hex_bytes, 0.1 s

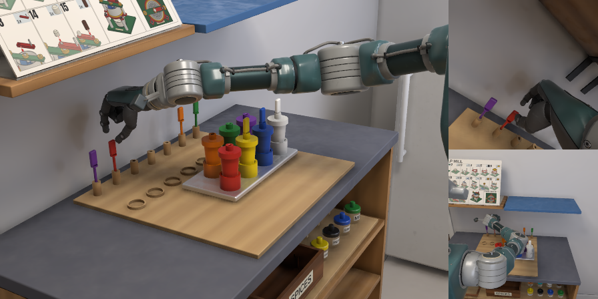R -247 484 1278, -37 90 23, -76 -44 48, 11, tips 15 29 124, 15 65 126, 7 44 74, -10 40 66, -21 39 60. Base. Camera 613, -1 38 92, 100 2 0

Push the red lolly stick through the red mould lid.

8097D98697FB8087F2E2F800800800800800800800800800800800800800800800800800800
